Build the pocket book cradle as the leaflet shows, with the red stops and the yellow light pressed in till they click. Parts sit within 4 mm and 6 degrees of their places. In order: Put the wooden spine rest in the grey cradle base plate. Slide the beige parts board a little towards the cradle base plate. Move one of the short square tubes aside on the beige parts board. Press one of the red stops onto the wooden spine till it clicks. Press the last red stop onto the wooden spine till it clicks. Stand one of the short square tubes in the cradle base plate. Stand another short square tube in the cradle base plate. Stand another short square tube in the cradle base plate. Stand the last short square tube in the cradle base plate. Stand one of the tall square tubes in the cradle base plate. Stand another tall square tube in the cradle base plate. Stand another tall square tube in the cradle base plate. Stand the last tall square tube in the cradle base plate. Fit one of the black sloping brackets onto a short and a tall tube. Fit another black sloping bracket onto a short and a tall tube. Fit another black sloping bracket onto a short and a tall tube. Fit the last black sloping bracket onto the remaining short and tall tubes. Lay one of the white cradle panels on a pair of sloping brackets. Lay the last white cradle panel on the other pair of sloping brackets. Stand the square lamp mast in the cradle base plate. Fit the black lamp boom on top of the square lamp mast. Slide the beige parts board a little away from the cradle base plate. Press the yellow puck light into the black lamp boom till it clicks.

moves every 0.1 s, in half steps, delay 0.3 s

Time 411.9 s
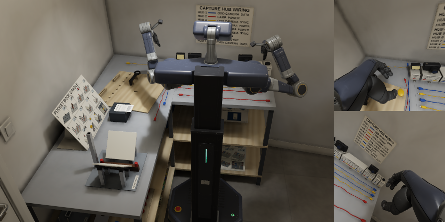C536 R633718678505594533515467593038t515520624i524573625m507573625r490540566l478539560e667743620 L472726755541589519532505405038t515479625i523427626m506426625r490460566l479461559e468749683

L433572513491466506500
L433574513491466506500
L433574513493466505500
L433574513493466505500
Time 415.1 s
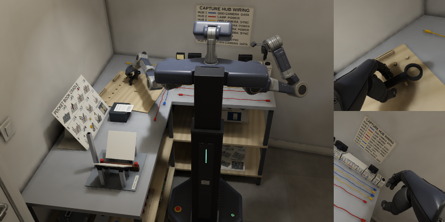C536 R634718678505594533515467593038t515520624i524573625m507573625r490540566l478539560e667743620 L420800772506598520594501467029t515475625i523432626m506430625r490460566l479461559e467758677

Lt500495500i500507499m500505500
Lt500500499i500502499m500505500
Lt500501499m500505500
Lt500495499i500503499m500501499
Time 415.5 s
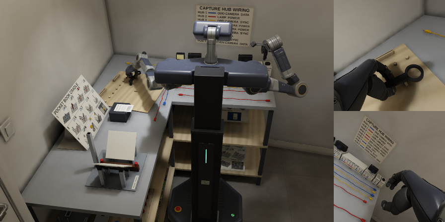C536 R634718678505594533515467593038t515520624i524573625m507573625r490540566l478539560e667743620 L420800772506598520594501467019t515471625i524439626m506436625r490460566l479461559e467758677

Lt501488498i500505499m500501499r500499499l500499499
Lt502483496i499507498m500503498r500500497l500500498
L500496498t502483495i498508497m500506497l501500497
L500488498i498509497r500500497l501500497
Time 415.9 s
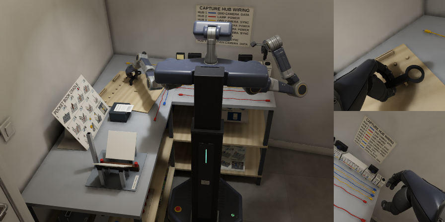C536 R634718678505594533515467593038t515520624i524573625m507573625r490540566l478539560e667743620 L420800772506598520594501467017t515472625i524440625m506439625r490460566l479461559e467758677

L500478498m499507497r500500497
L500470498r500500497l500500498
L502468498r500500497l500500498
L502464498
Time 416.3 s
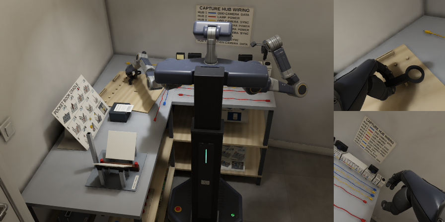C536 R634718678505594533515467593038t515520624i524573625m507573625r490540566l478539560e667743620 L420799772506598520594501467015t515469624i524440625m507438625r491460562l479461556e467758677

L502464498t502485496r499499497l500499498
L500476498
hold
Lr500499499l500499499
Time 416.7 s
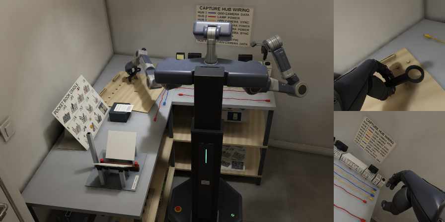C536 R634718678505594533515467593038t515520624i524573625m507573625r490540566l478539560e667743620 L420792772506598520594501467015t515469624i524440626m506438625r491460559l479461554e467757678

hold
L503496495500502500500
L520480490500512500500r500499499l500499499e496512491
L540464484500522498500
L553452480500532498500
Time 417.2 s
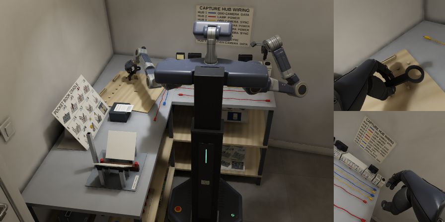C536 R634718678505594533515467593038t515520624i524573625m507573625r490540566l478539560e667743620 L420790772506598520594501467015t515469625i524440625m506438625r490459557l478459552e467756678

L559446478500536500500r500499499
L561446480498538500500
L561446480498538498500
L561446478500538498500
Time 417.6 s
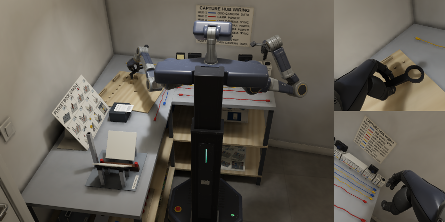C536 R633718678505594533515467593038t515520624i524573625m507573625r490540566l478539560e667743620 L428783769510598519588500453015t515469625i524440625m506439625r490458556l478458551e467761675

L561446478500538498500
L561444480498538498500
L561442480498538498500
L563444480500536498500
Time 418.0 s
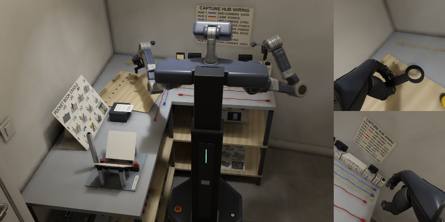C536 R634718678505594533515467593038t515520624i524573625m507573625r490540566l478539560e667743620 L441772765514598515572500431015t515469625i524440625m506439625r490457556l478458551e468763673

L561446480500536498500
L561444480500538498500
L561444478498538498500
L561444478498538498500
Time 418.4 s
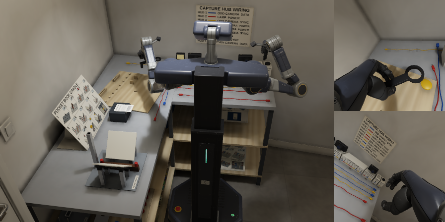C536 R634718678505594533515467593038t515520624i524573625m507573625r490540566l478539560e667743620 L455760760518598510550500413015t515469625i524440625m506439625r490457556l478458551e468762675

L561444480500538498500
L561444480500536498500e500468520
L559446480500536498500
L559446480500536498500
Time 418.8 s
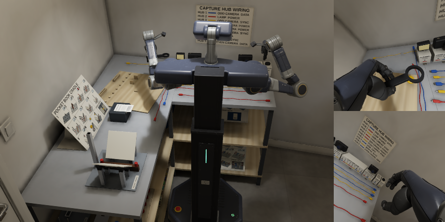C536 R634718678505594533515467593038t515520624i524573625m507573625r490540566l478539560e667743620 L468748755521598503524498403015t515469625i524440625m506439625r490457556l478458551e469757679

L559446480500536498500
L551454482498530500500
L540464486498524500500
L520480490500514498500
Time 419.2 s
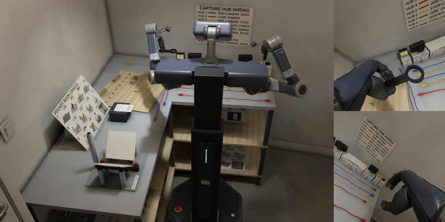C536 R634718678505594533515467593038t515520624i524573625m507573625r490540566l478539560e667743620 L480738752521598498500498400015t515469625i524440625m506439625r490457556l478458551e470750683

hold
hold
hold
L500498498
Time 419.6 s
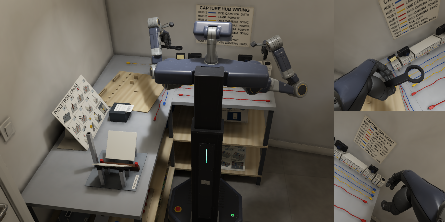C536 R634718678505594533515467593038t515520624i524573625m507573625r490540566l478539560e667743620 L490729748520598493479497402015t515469625i524440625m506439625r490457556l478458551e472744687

hold
B497497501
B487489505
B476479510
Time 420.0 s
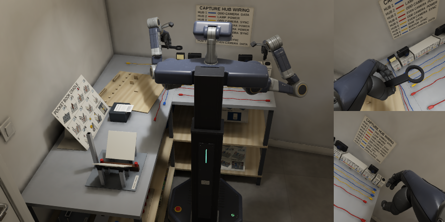C536 R634718678505594533515467593038t515520624i524573625m507573625r490540566l478539560e667743620 L490729748521597493478498402015t515469625i524440625m506439625r490457556l478458551e472744687

B469473513
B468472513
B474478511
B486488506
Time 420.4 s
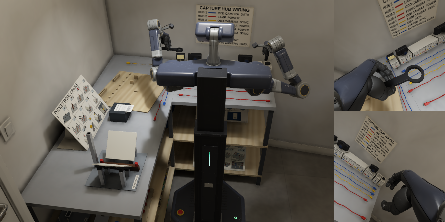C536 R636718673505594533513467594038t515520624i524573625m507573625r490540566l478539560e670743616 L491730740522597493480497402015t515469625i524440625m506439625r490457556l478458551e475744680

B496497505
B500501513
B498502526
B496502537
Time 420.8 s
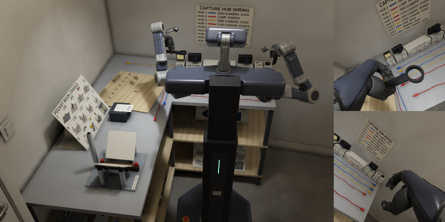C536 R642718662503594534511466593038t515520624i524573625m507573625r490540566l478539560e677743608 L496728726521598495483498402015t515469625i524440625m506439625r490457556l478458551e480744665

B493501547
B492501557
B491501565
R496500503 B491502570
